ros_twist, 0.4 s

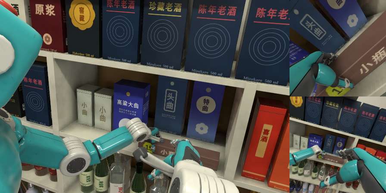R 314 -69 1565, -11 74 -66, 82 45 36, 63, tips 10 -8 81, 14 69 82, 3 70 83, -8 70 80, -19 69 68. L 500 278 1349, 36 8 -93, -66 -68 -31, 55, tips 8 3 82, 15 -65 84, 3 -59 83, -8 -60 81, -19 -65 70. Camera 132 -348 1806, 41 84 -36, 91 -42 7

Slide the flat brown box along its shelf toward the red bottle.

right_twist: {linear: {x: 0.003, y: 0.003, z: 0.000}, angular: {x: 0.00, y: 0.00, z: 0.00}}
right_gripper: {position: 0.063}
right_thumb: {thumb_x: 0.000, thumb_y: 0.000, thumb_z: 0.000}
right_index: {index_x: 0.000, index_y: 0.000, index_z: 0.000}
right_middle: {middle_x: 0.000, middle_y: 0.000, middle_z: 0.000}
right_ring: {ring_x: 0.000, ring_y: 0.000, ring_z: 0.000}
right_little: {little_x: 0.000, little_y: 0.000, little_z: 0.000}
left_twist: {linear: {x: 0.003, y: -0.001, z: 0.004}, angular: {x: 0.00, y: 0.00, z: -0.01}}
left_gripper: {position: 0.040}
left_thumb: {thumb_x: 0.006, thumb_y: -0.002, thumb_z: -0.001}
left_index: {index_x: -0.003, index_y: 0.000, index_z: 0.000}
left_middle: {middle_x: -0.001, middle_y: -0.002, middle_z: 0.000}
left_ring: {ring_x: 0.000, ring_y: 0.000, ring_z: 0.000}
left_little: {little_x: 0.000, little_y: 0.000, little_z: 0.000}
